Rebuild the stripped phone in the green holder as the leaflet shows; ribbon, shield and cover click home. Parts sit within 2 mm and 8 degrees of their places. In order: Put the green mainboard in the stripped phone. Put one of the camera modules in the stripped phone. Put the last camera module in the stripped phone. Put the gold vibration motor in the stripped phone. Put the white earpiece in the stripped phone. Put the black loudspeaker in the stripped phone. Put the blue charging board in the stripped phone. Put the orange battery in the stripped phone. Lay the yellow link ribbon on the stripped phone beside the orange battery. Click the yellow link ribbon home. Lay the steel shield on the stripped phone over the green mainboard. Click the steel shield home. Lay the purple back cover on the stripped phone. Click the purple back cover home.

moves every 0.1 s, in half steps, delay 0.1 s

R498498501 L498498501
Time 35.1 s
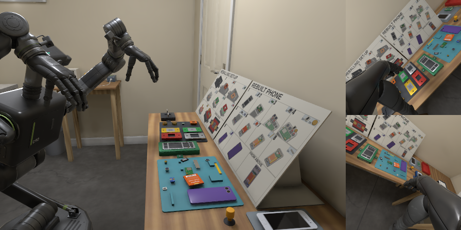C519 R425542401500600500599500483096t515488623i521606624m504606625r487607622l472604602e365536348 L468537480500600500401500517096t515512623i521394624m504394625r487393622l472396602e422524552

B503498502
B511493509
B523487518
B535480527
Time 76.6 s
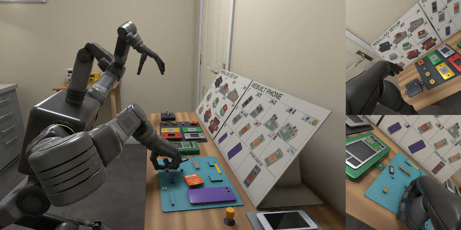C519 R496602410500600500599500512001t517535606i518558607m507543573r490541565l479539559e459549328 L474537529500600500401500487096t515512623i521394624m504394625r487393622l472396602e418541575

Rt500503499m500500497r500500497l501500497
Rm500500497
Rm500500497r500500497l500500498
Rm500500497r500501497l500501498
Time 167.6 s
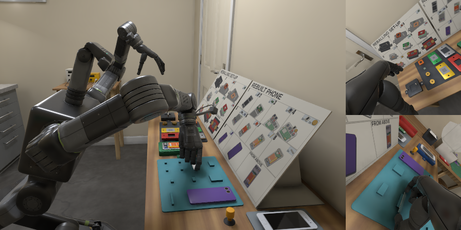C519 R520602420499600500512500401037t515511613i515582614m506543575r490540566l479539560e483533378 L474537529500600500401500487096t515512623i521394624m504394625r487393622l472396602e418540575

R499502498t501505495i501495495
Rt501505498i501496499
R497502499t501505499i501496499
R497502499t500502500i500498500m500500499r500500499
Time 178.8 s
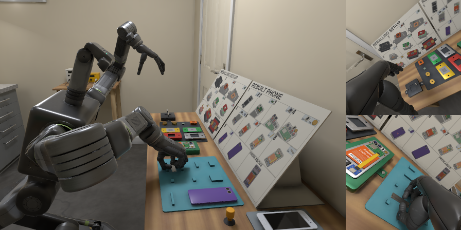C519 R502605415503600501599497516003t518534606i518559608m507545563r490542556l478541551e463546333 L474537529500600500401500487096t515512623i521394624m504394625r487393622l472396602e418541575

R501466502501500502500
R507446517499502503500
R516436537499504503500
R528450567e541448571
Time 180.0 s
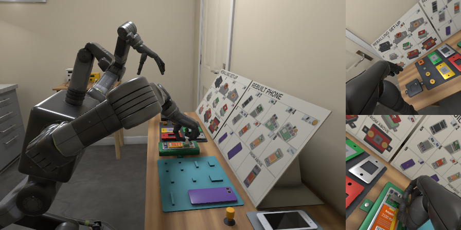C519 R516595449504600500600496508003t517533607i519558608m507545562r490543556l478542551e480533369 L474537529500600500401500487096t515512623i521394624m504394625r487393622l472396602e418541575

hold
hold
hold
hold
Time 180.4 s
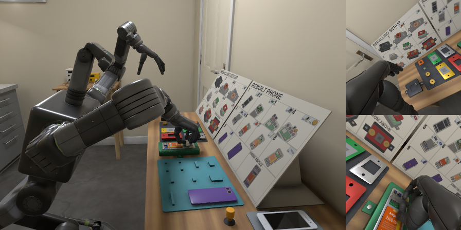C519 R516598450505600500600495507003t517533607i519558608m507545562r490543556l478542551e481533370 L474537529500600500401500487096t515512623i521394624m504394625r487393622l472396602e418541575

R498500496500502500500
R501502497500504500500
R501506497
R499506498
hold
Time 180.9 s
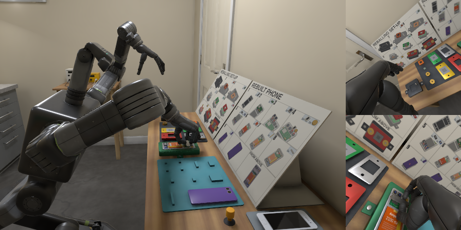C519 R517598450504600500600496505003t517533607i519558608m507545562r490543556l478542551e482534370 L474537529500600500401500487096t515512623i521394624m504394625r487393622l472396602e418541575

hold
hold
Rt500503499i500498499
Rt500501500i500499500
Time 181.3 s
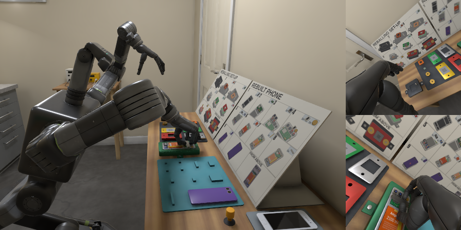C519 R516599450504600500600496505003t517533607i519558608m507545562r490543556l478542551e482534370 L474537529500600500401500487096t515512623i521394624m504394625r487393622l472396602e418541575

Rt500499500i500501500
Rt500498500i500502500
Rt500497501i500503500
Rt500496500i500504500
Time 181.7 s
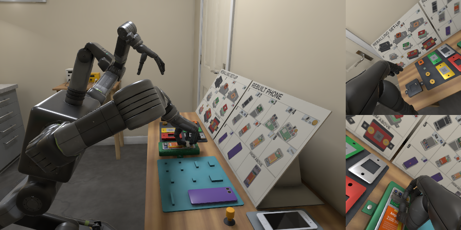C519 R516599450504600500600496505004t517533607i518559608m507545562r490543556l478542551e482534370 L474537529500600500401500487096t515512623i521394624m504394625r487393622l472396602e418541575

Rt500494500i499506500m500499504r500498504l500499503
Rm500498507r500499503
Rt500496500m500499508r500498507l501498506
Rm500499507r500500504l500499504
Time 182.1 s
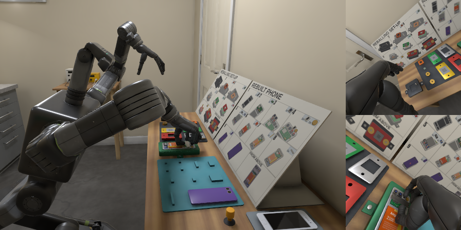C519 R516599450504600500600496506012t517527606i518565608m507544566r490542558l478541553e482534370 L474537529500600500401500487096t515512623i521394624m504394625r487393622l472396602e418541575

Rm499500505r500500504l500500503
Rr500500502l500500502
Rt500501500r500500502
R499496498t500503500
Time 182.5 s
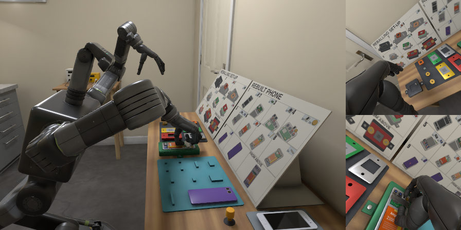C519 R516599450504600500600496505014t517525606i517566608m506543573r490541564l478540558e482534370 L474537529500600500401500487096t515512623i521394624m504394625r487393622l472396602e418541575

R499492498501504502500m500500501r500500502l501500501
R499486498501508506500r500499501
R499486498500520509500r500499501e498486522
R497490499500536504500r500499501l500499501
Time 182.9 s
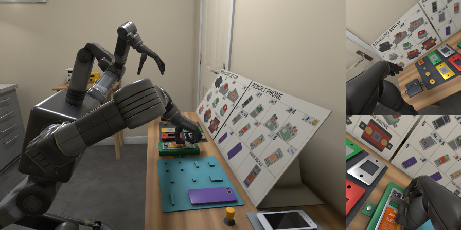C519 R516597450502600500600498502011t517528606i517566608m506543574r490541565l479540559e482534371 L474537529500600500401500487096t515512623i521394624m504394625r487393622l472396602e418541575

R496496502500552500500
R496498502500564500500
R496500502500572500500
R496500502499576498500
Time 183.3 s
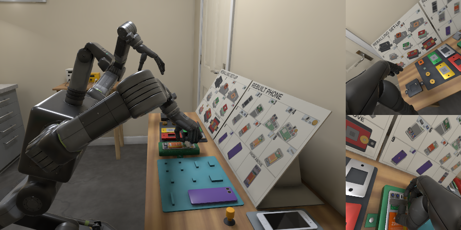C519 R516597450500600500594500465011t517529606i517566608m506543574r490540566l478539560e482530380 L474537529500600500401500487096t515512623i521394624m504394625r487393622l472396602e418541575

R496500502499576498500e504498578
R496498502499576498500
R496496502499576498500
R496498502497576499500
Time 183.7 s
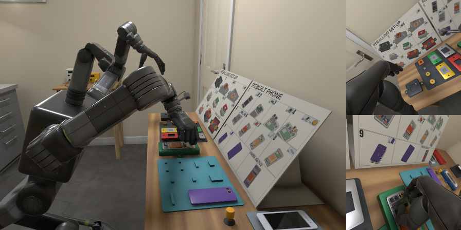C519 R516597451501600499563499422011t517529606i517566608m506543574r490540566l478539560e482530395 L474537529500600500401500487096t515512623i521394624m504394625r487393622l472396602e418541575

R496500502498570501500
R496500500498560501500e499510548
R497498499500548500500
R497496499499534498500e504514520
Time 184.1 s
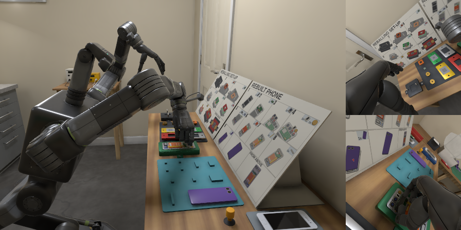C519 R515597451500600497521497402011t517529606i517566608m506543574r490540566l478539560e483533405 L474537529500600500401500487096t515512623i521394624m504394625r487393622l472396602e418541575

R499498498500520500500
hold
R499500498500502500500
hold
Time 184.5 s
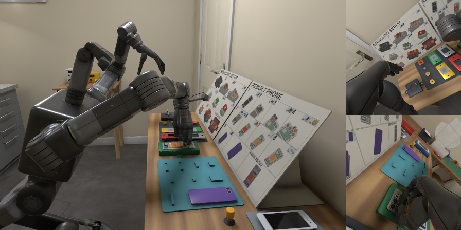C519 R515597451500600497509497400011t517529606i517566608m506543574r490540566l478539560e484534408 L474537529500600500401500487096t515512623i521394624m504394625r487393622l472396602e418540575

hold
hold
R498502496
R498506496
R498508496
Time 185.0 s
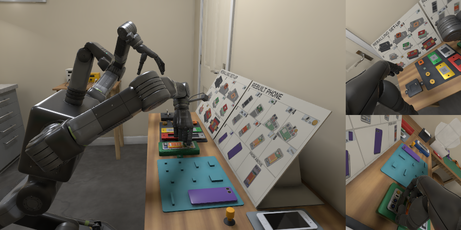C519 R515598451500600497509497400011t517529606i517566608m506543574r490540566l478539560e484535408 L474537529500600500401500487096t515512623i521394624m504394625r487393622l472396602e418540575

R497508499502500499500
R497510499
R497514499
R499518498i500499500
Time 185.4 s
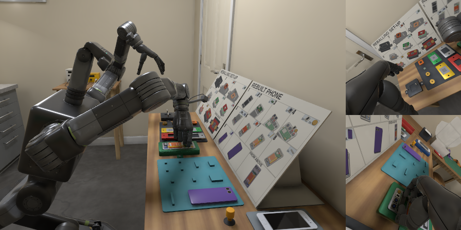C519 R515599451501600498509498400011t517529606i517566607m506543574r490540566l478539560e484535408 L473537529500600500401500487096t515512623i521394624m504394625r487393622l472396602e418540575

R499520498
R499498498500500500500i500499501
Rt500501501i500499501
Rt501505499i501495499m500500498r500500498l501501498
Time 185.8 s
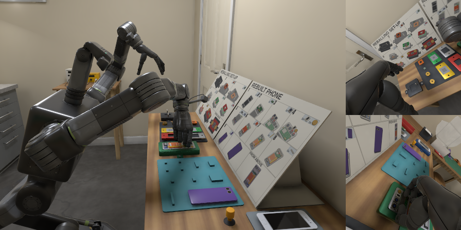C519 R515599451501600498509498400011t517529606i517566607m506543574r490540566l478539560e484535408 L474537529500600500401500487096t515512623i521394624m504394625r487393622l472396602e418540575

Rt501510496i501491496m500500497r500500497
R496500497t501510496i501490496l501501497
Rt501507498i501493497m500500497r500500497l501500497
Rt500492503i499506503m500500502r500500502l500499502
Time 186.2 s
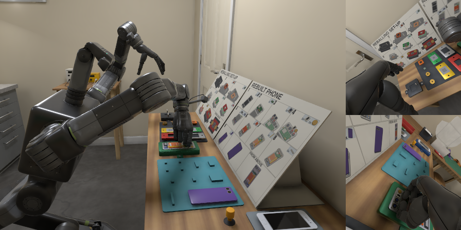C519 R515599451501600498509497400000t518538602i519557604m506543571r490540564l479540557e484535408 L474537529500600500401500487096t515512623i521394624m504394625r487393622l472396602e418540575

R498494496501500502500t499490504i498509504r500500502l500500502
R498490496m500500502l500500503
R499484498m500501502r500500501
R497482499r500500501l500500501
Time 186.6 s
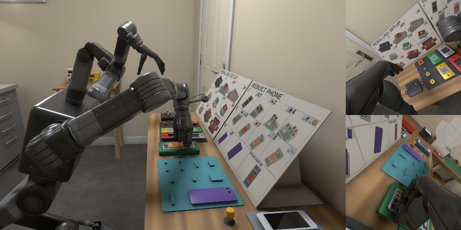C519 R515598451500600498509498400010t517529606i517565608m506543573r490540565l479539559e484535407 L474537529500600500401500487096t515512623i521394624m504394625r487393622l472396602e418540575

R497486499
hold
R499496498
hold
hold
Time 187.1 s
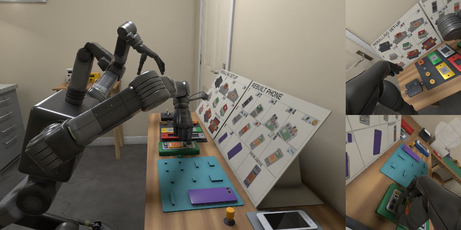C519 R515596451500600498509498400011t517529606i517566608m506544574r490540566l479539560e484534407 L474537529500600500401500487096t515512623i521394624m504394625r487393622l472396602e418540575

R499484494t500496500i500504500e491486500
R500474487503500501500t499490501i499509500e483470498
R504474461504498500500t498487503i498514503
R508486432t497486507i498514507
R514494405t498491506
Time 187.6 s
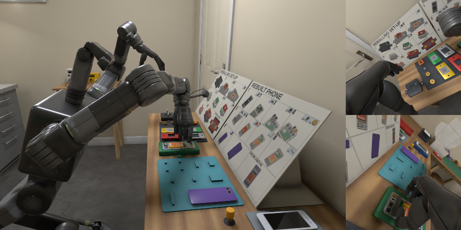C519 R515593449500600499509499400024t516520607i516574609m506544574r490540566l479539560e481529405 L473537529500600500401500487096t515512623i521394624m504394625r487393622l472396602e417540575

R516498391
R516498387500498500500t499498502e491492409
R516498387t500499501e485494410
R517496388e483498414
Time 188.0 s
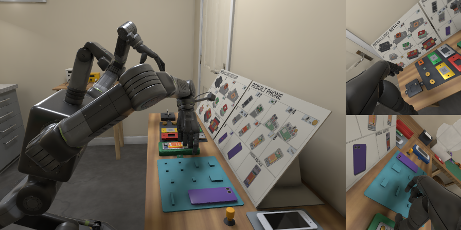C519 R519593428500600500510500400037t514511613i515584615m506544574r490540566l479539560e481527386 L474537529500600500401500487096t515512623i521394624m504394625r487393622l472396602e418540575

R516498387e481504415
R516496387500498500500
R516498387
R516498387
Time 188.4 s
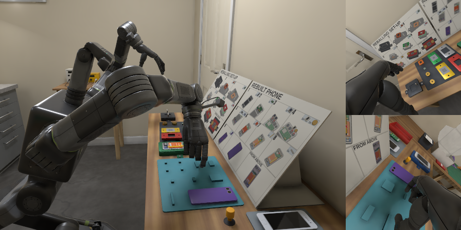C519 R523592406500600500511500401038t515511614i515584615m506544574r490540566l479539560e477527368 L474537529500600500401500487096t515512623i521394624m504394625r487393622l472396602e418541575

R515500389
R513510404497498499500
R511522424
R505530454
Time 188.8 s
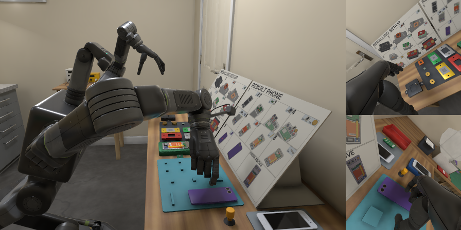C519 R527593385500600500512500401038t515511614i515584615m506544574r490540566l479539560e471531353 L474537529500600500401500487096t515512623i521394624m504394625r487393622l472396602e418541575

R502528478
R500516496
hold
hold
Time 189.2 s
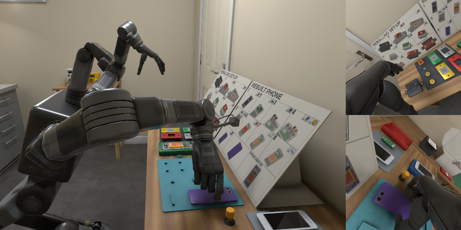C519 R528599379500600499513499401038t515511614i515584615m506544574r490540566l479539560e471534349 L474537529500600500401500487096t515512623i521394624m504394625r487393622l472396602e418541575

hold
R497502499
R499506498
R501510497
R501510497503500501500
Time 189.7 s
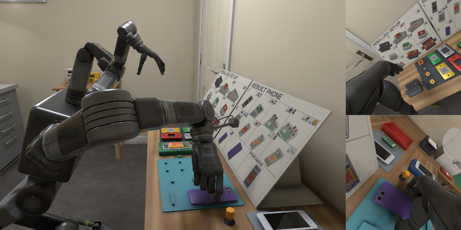C519 R528599379500600499513499401038t515511614i515584615m506544574r490540566l479539560e471535349 L474537529500600500401500487096t515512623i521394624m504394625r487393622l472396602e418541575

R499508498
R497508499
R497506499
R497504499
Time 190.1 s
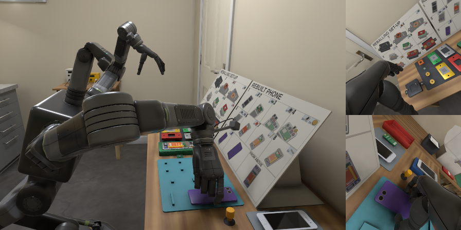C519 R528601378500600500513501401038t515511614i515584615m506544574r490540566l479539560e471536348 L474537529500600500401500487096t515512623i521394624m504394625r487393622l472396602e418541575

hold
hold
Rt500500499i500499499
Rt501505493i501495493
hold
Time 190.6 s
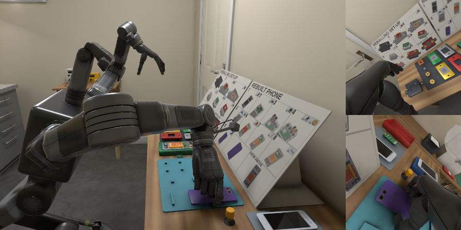C519 R528602378500600500513500401038t515511614i515584615m506544574r490540566l479539560e472536348 L474537529500600500401500487096t515512623i521394624m504394625r487393622l472396602e418541575

Rt501502499i500499501
Rt500501504i500497504m500500499r500500499l500500499
Rt500506499i500493498m500500497r500500497l500500497
Rt500505497
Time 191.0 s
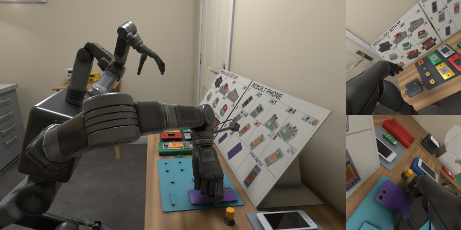C519 R528602378500600500513500401034t516514611i515581612m506544574r490540566l479539559e472536348 L474537529500600500401500487096t515512623i521394624m504394625r487393622l472396602e418540575

Rt500505496i501495496m500500497r500500497
Rt500506498i501494498m500500497r500500497l501501498
Rt500507498m500500497l501501498
Ri501492498m500500497r500500497l501501498
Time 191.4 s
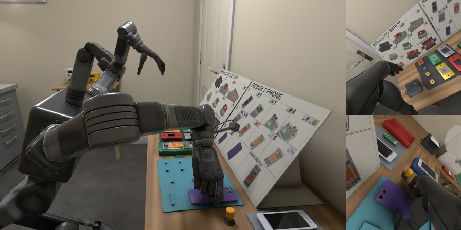C519 R528602379500600500513500401033t516514609i516581610m506544570r490540562l479539556e472536348 L474537529500600500401500487096t515512623i521394624m504394625r487393622l472396602e418541575

Rt500508498m500500497r500500497l500500498
R499494498
R499484498m500500497r500501498l500500498
R496468502
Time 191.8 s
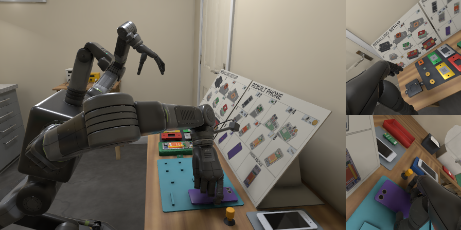C519 R528602378500600500513500401033t516514609i516581610m506544567r490540559l479540554e472536348 L474537529500600500401500487096t515512623i521394624m504394625r487393622l472396602e418541575

R493450513499502498500m500500497r499501498l500501498
R489442531
R482454560
R475472584i501491498m500501499r500502499l500501499
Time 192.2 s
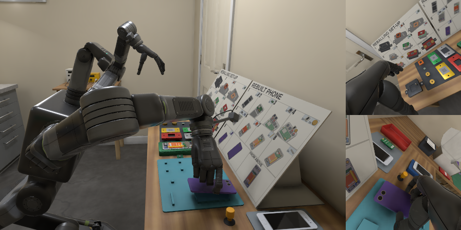C519 R527594381500600500512500401033t516514609i516581610m506544564r490541557l478541552e471533350 L474537529500600500401500487096t515512623i521394624m504394625r487393622l472396602e418540575

R471488600
R470494603e526480572
R468498604501502502500e525482575
R469498601503502501500e523486576
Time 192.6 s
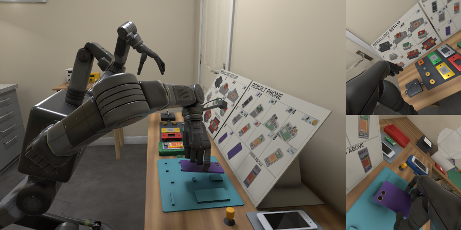C519 R522590400500600500512499401033t516514609i516581610m506545563r490543556l478542551e475529362 L474537529500600500401500487096t515512623i521394624m504394625r487393622l472396602e418541575

R469498601e523492579
R471500600e519494581
R470498603e514492588
R469498601e500480596
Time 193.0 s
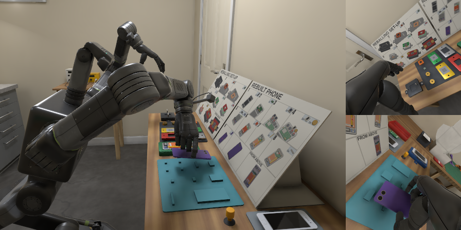C519 R515591420500600500511500401034t516514609i516581610m506545563r490543556l478542551e478526377 L474537529500600500401500487096t515512623i521394624m504394625r487393622l472396602e418541575

R468498600502502499500e496484598
R472498595e497496591
R474504585e502508579
R480512568
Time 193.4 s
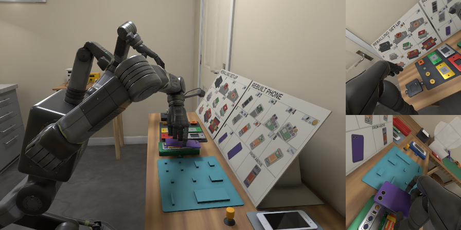C519 R509590441501600500510500400034t516514609i516581610m506545563r490543556l478542551e478523396 L473537529500600500401500487096t515512623i521394624m504394625r487393622l472396602e417540575

R486516542
R492518518
R496512505
hold
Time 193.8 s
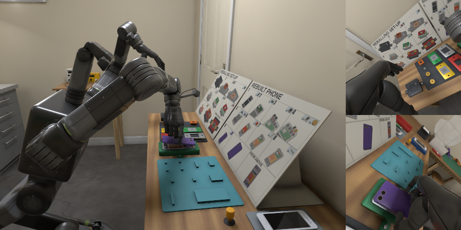C519 R506594451500600501510501400034t516514609i516581610m506545563r490543556l478542551e478526405 L474537529500600500401500487096t515512623i521394624m504394625r487393622l472396602e418540575

hold
hold
R498500496501502497500
R498502496501502490500
R498504496501500486500
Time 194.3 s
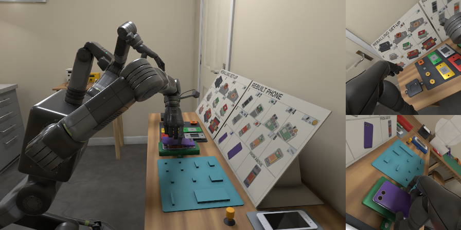C519 R506595451501600501510501400034t516514609i516581610m506545563r490543556l478542551e479526405 L474537529500600500401500487096t515512623i521394624m504394625r487393622l472396602e418540575

R497504499500500484500
R497506499500500488500
R497506499
R498506496
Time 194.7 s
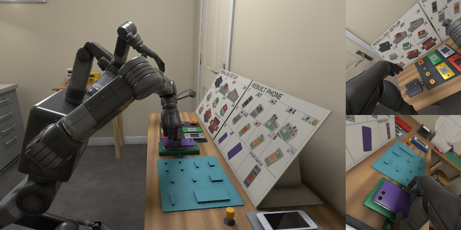C519 R506596451510599501509500400034t516514609i516581610m506545563r490543556l478542551e478525405 L474537529500600500401500487096t515512623i521394624m504394625r487393622l472396602e418540575

R498506496
R499506498
R499504498
R499502498
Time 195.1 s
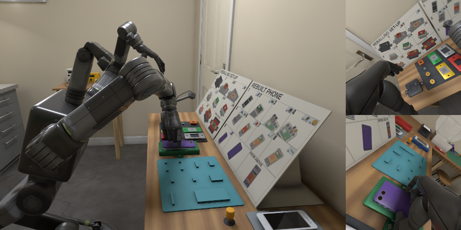C519 R506598451511599502509501400034t516514609i516581610m506545563r490543556l478542551e478525405 L474537529500600500401500487096t515512623i521394624m504394625r487393622l472396602e418540575

R499498498
hold
hold
hold
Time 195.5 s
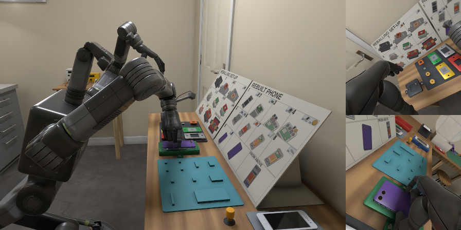C519 R506598451511599501509500400034t516514609i515581610m506545563r490543556l478542551e478525405 L474537529500600500401500487096t515512623i521394624m504394625r487393622l472396602e418540575

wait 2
Rt500505499i501494499
R497496499t500502500i500498500
R497494499t500499501i500501501
R499492498t500498502i500502502
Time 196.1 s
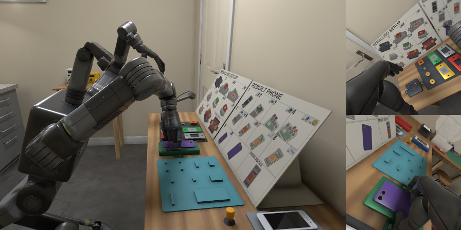C519 R506598451511599502509501400034t516514609i515581610m506545563r490543556l478542551e478525405 L474537529500600500401500487096t515512623i521394624m504394625r487393622l472396602e418540575

R499486498499500510500t500497504i500503504
R501480497498496517500t500495507i500504507m500499503r500499502l500499502
R501482497498480517500m500499506r500499504l500499503
R501490497497460511500l501498506
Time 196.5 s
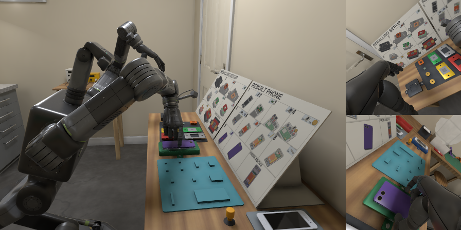C519 R506595451503600501511500401040t516510614i515585616m506544564r490542557l478541552e478526405 L474537529500600500401500487096t515512623i521394624m504394625r487393622l472396602e418540575

R499494498497440504500m500500506r500499507l500499504
R498496496498428501500t499500500m500500506r500499505l500500503
R498496496500420500500r500499505l500500502e493484454
R498498496500420500500m500500503r500500502
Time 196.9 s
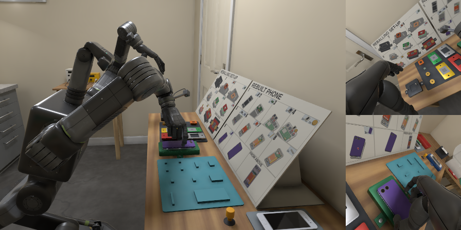C519 R506594451500600499552500414041t515509617i515586618m506544572r490541564l478540557e478524400 L474537529500600500401500487096t515512623i521394624m504394625r487393622l472396602e418540575

R499496498501420497500r500500502
R499498498501422497500l501500501
R498496496500422500500
R498498496500424500500e497510428
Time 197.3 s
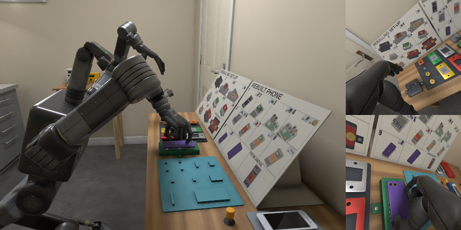C519 R507594451501600500589499454041t515509616i515586618m506544574r490541566l478540558e478523389 L474537529500600500401500487096t515512623i521394624m504394625r487393622l472396602e417540575

R498496496500430500500l500499501
R498496496501440497500
R499498498500456500500
R499500498500470500500
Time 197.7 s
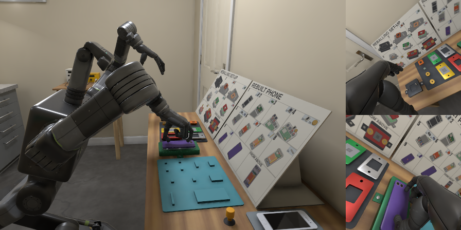C519 R506594451502600500600498499041t515509616i515586618m506544574r490541566l479539559e477525375 L474537529500600500401500487096t515512623i521394624m504394625r487393622l472396602e417540575

R499498498500486500500
hold
hold
hold
hold
